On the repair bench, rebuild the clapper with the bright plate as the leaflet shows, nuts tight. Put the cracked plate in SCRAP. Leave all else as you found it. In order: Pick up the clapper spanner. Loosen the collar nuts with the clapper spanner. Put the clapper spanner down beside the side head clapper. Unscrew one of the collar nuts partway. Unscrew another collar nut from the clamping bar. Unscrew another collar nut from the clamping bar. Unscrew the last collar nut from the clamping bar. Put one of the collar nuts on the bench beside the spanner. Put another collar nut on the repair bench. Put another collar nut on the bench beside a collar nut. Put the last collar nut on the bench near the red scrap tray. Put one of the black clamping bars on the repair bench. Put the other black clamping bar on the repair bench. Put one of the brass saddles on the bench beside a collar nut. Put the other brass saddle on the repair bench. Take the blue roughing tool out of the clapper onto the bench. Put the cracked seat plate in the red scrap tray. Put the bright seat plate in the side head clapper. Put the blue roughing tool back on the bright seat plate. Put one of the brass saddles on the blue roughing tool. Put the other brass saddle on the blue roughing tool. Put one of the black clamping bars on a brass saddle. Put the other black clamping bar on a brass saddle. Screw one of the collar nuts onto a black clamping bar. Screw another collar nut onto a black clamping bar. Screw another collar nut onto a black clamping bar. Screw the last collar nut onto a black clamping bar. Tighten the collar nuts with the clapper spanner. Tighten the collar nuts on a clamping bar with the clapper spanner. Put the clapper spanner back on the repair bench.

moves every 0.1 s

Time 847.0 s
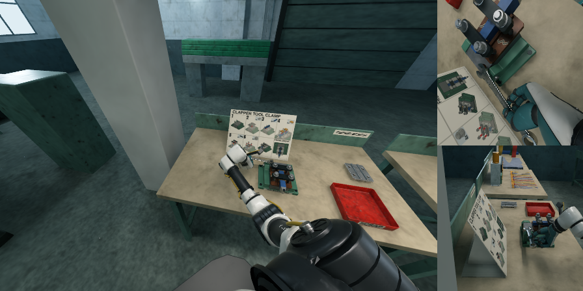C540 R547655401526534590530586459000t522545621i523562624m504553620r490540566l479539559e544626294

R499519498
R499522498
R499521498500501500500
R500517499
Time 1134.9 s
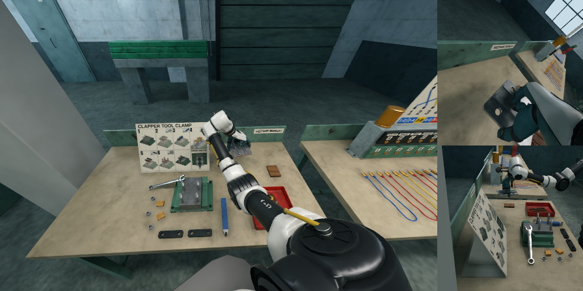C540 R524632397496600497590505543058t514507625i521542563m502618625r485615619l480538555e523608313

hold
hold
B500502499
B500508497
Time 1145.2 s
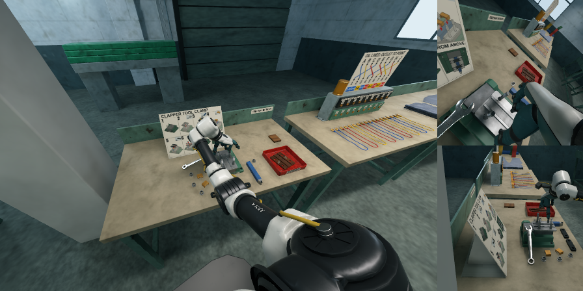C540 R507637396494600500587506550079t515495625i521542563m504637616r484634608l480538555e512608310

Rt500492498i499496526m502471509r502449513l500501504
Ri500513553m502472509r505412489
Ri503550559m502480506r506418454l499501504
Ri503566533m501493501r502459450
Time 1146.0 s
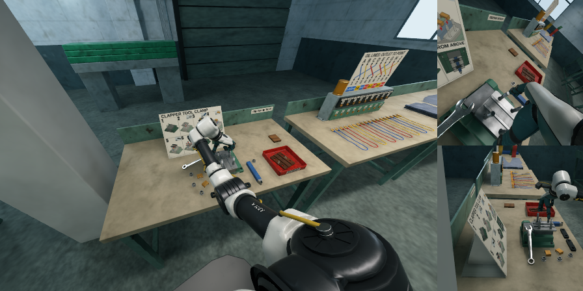C540 R507637396494600499587506550096t515488623i524604625m507607625r490539569l479539559e512608310

Ri500501500r500500498
Ri500501500r500500498
R502498498t500513501i500490501m500492500r500501498
R508496497500501499500t500518502i500488501m500488500
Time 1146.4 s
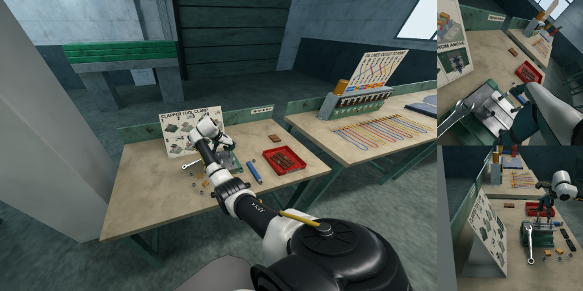C540 R507637396494600500587506550096t515491623i524603625m507605625r490540567l479539559e513609310

R517493496500502499500t500516501i500487500m500488500
R529488494500504499500t500513500i500489500m500488500
R540484492500505499500t500511500i500488500m500488500
R545482491500506498500t500511500i500488500m500488500
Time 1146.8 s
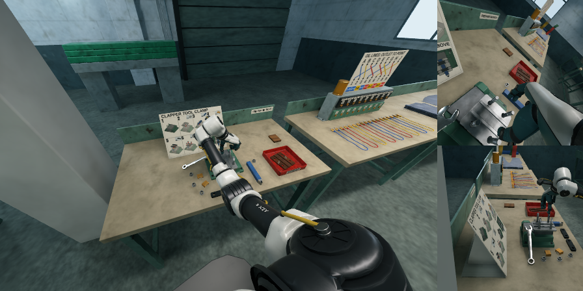C540 R517634395495600500589504546061t515510624i524586625m507588625r490540566l479539559e519611310

R545484491500506498500t500509500i500489500m500488500
R544492491500505498500t500502500i500495500m500494500
R543504491500505498500t500502500i500496500m500495500
R540520492500505498500t500502500m500498500
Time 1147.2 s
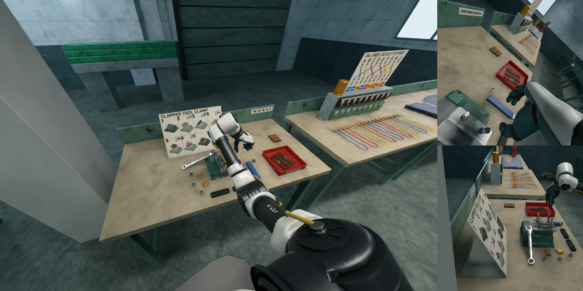C540 R535631392497600500592502539045t515517624i524576625m506577625r490540566l478539559e533614310

R537531493500505498500t501515498i499492499m500493499r500500497l500500498
R532539494500504499500t500506499i500496499m500497499r500500499l501500500
R528542494500503499500t500498500i500501500m500499500r500500501
R523544495500503499500m500502501l500500501
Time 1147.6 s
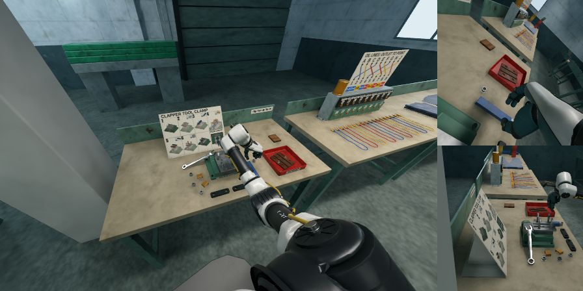C540 R548646390499600500594501534033t515524624i523571625m506573624r490540565l479539559e544618305

R519541495500503499500r500500501
R514532496
R509522497
R504509499
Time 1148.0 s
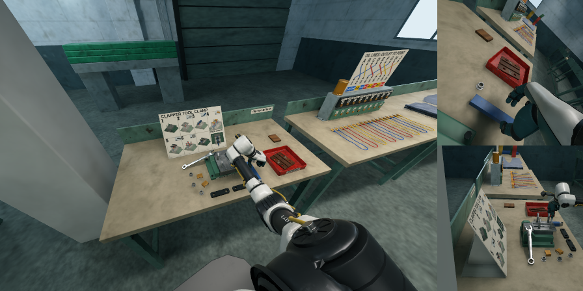C540 R554660389500600500595500531039t515520624i523574625m507574625r490540566l478539559e547620302

R501503498
hold
hold
hold
R500503499500501499500
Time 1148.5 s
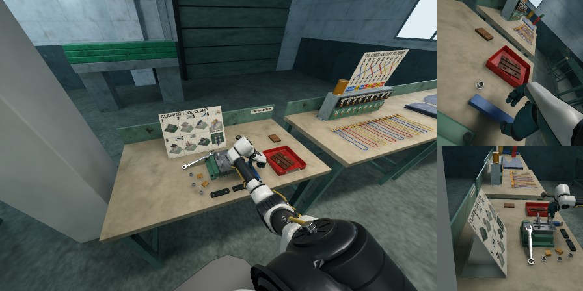C540 R555661389500600500595500531039t515520624i523574625m507574625r490540566l478539559e547620302

R500508500
R499516500
R499520500
R500521500
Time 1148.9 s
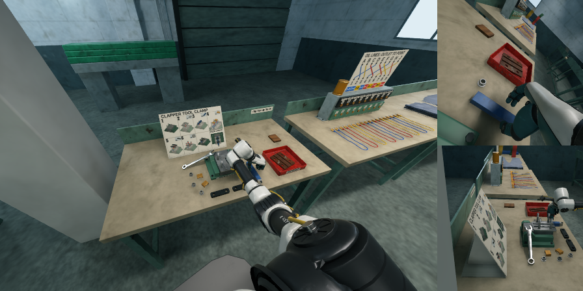C540 R555666389501600500595500531039t515520624i523574625m507574625r490540566l478539559e545621302

R500517500
R499511499
R499506498
hold
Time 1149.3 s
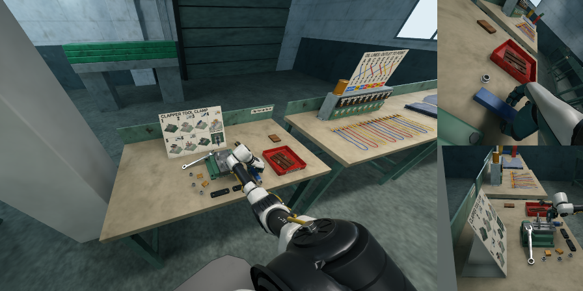C540 R554673390501600500595500531039t515520624i523574625m507574625r490540566l478539559e543621301

hold
hold
Rt500505500i500496500m500495500
hold
Rt500505500i500496500m500495500
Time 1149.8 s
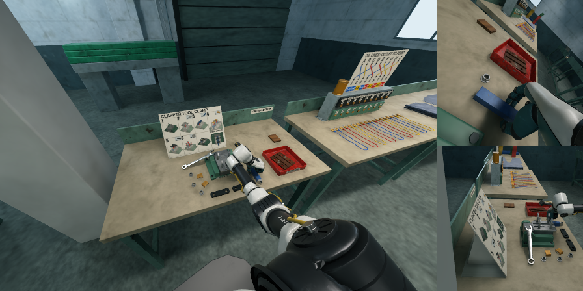C540 R555673390501600500595499531032t515523624i523571625m506571625r490540566l478539559e543621301

Rt500504500i500496500m500495500
Ri500496500m500495500
Rt499503500i500496500m500495500
Rt499504500i500496500m500500499
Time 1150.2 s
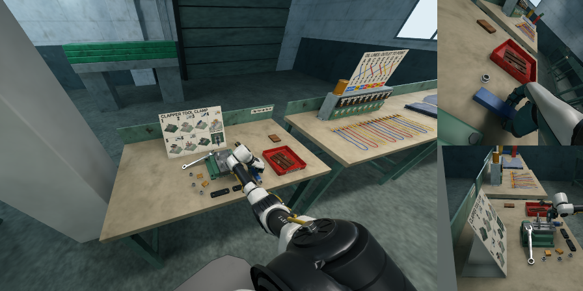C540 R555673390501600500595499531024t515527624i523567625m507566626r490540566l478539559e544621301

R499498499t500504500i501500500m500501499
Rt501500500i500499500m500498499
Rt501510497i499494498m499491498r500500498l501500499
Rt502521492i498487496m499486495r500500497l501500497
Rt503529488i498484494m499484493r500500497
Ri498485495r500500497l501500497
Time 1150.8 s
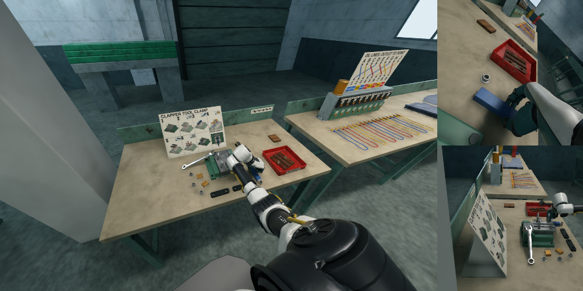C540 R555673390501600500595499531019t515531624i523565625m506565625r490540564l479539557e543621301

R499496499i498485495r500500497
R499494499r500500497l501501498
R499489499m499484494r500500497l500500498
R500484499
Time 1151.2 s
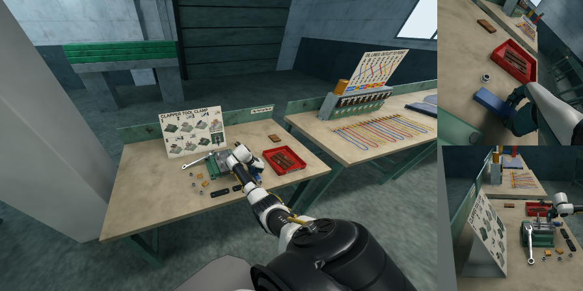C540 R554673389500600500595500531019t515531624i523565625m506565625r490540560l479540554e543621301

R500475499501501500500r500501497l500500498
R499468498
R495458498
R492454497m500485493r500501499l500501499
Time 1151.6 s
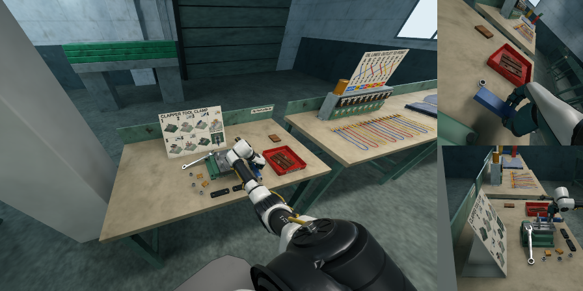C540 R554665389500600500595500530019t515530624i523565625m505564626r490541558l479540552e545620301

R488452497
R485452496
R482452496501499500500t502528489r499501499l500501499
R480453494502497500500
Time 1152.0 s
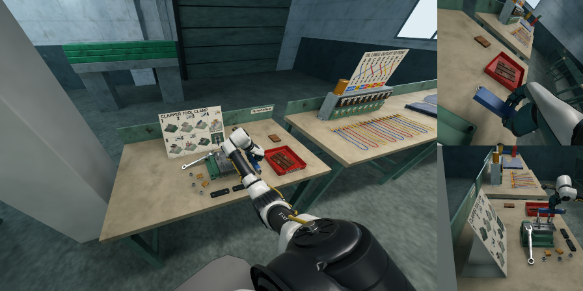C540 R548646388500600501595499530019t515530624i523565625m506564626r490542557l478541551e544618304

R478455493505495501500
R476460492507494501500
R469470491507494501500
R463481491506496501500
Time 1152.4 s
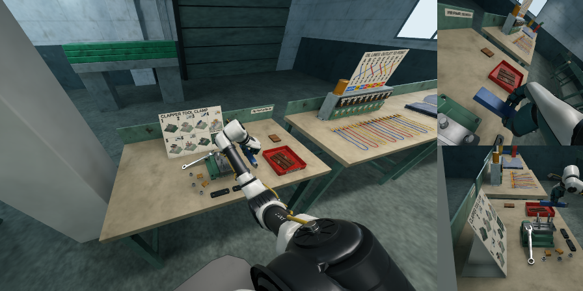C540 R539632386499600509593498537019t515530624i523565625m506564626r490542556l478541551e539619303

R459495491502499500500
R458505492499501500500
R460510492496502499500
R464508492497502500500
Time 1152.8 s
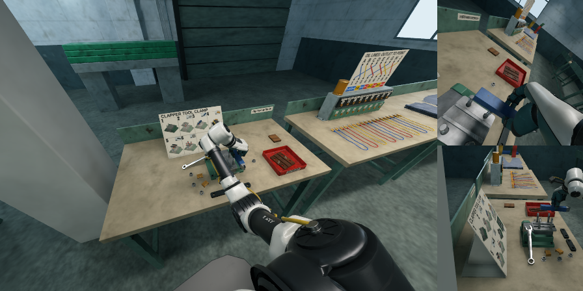C540 R523633383499600508593498537019t515530624i523564625m506564625r490542556l478541551e524620301

R474509493496503500500
R484512495496504500500
R493517498495504499500
R497519499496503499500
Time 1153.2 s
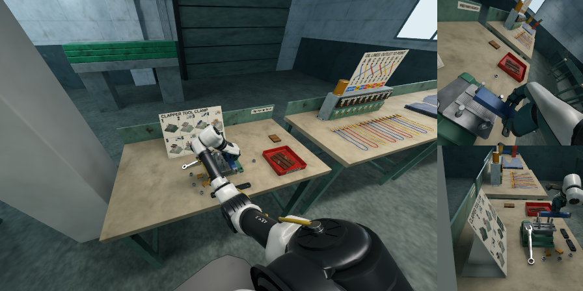C540 R516640382500600502595499533019t515530624i523564625m506564625r490542556l478541551e518619301

R499516499
R500510498
R500502498500500500500
R500498498
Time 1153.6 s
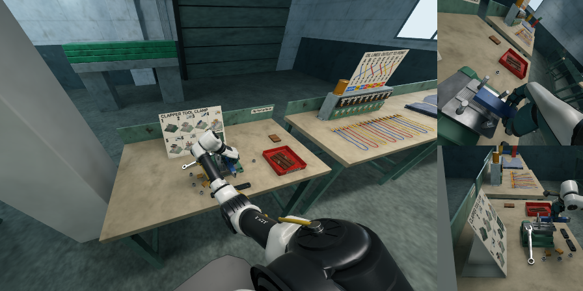C540 R516646381501600500595499531019t515530624i523564625m506564625r490542556l478541551e517619300

hold
hold
R500498499500500501500
R500500499499500502500
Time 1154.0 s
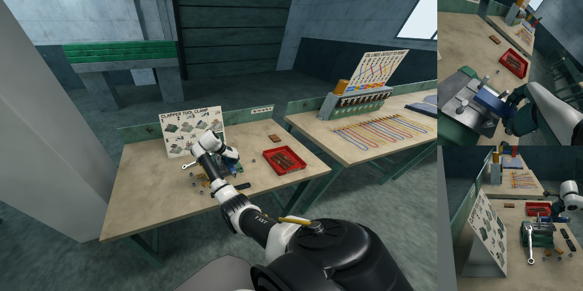C540 R516646382501600500595500531019t515530624i523564625m506564625r490542556l478541551e517619300

R501504498499500502500
R501505498
R501506498500500501500
R500503498
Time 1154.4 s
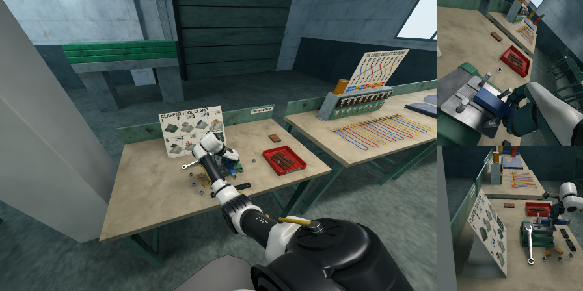C540 R516650381498600499595502531019t515530624i523564625m506564625r490542556l478541551e518619300

R501502499
R501500499
R501500499
R500500498
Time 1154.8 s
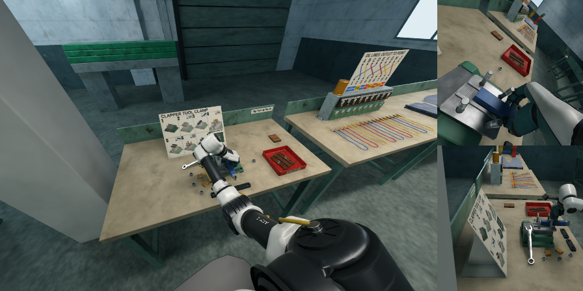C540 R516652382498600499595502531019t515530624i523564625m506564625r490542556l478541551e519620299

R499500498
R499499498t501528489i498486496m499484492r500501499
hold
hold
hold
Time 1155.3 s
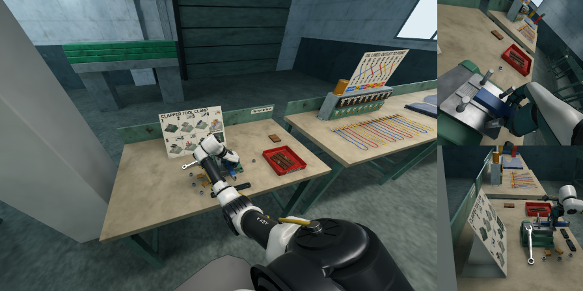C540 R516653382498600499595502531019t514530624i523564625m506564625r490543556l478541551e519620299

R500499498t501515496i499493498m500492497
Rt501500500i501500500m500499500
R500499498t500498500i500502500m500502500
Rt500497500i500505500m500504500
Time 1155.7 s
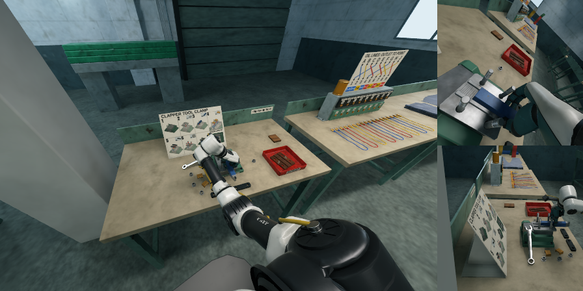C540 R516653382498600499595502531023t515528624i524565625m506565626r490543556l478541551e519620299

Rt500492500i499509500m500509500r500499502l500499501
Rt500492500i500507500r500497503l501498505
Rt500495500m500504500r500498506
Rt500499500i501500500r500499504
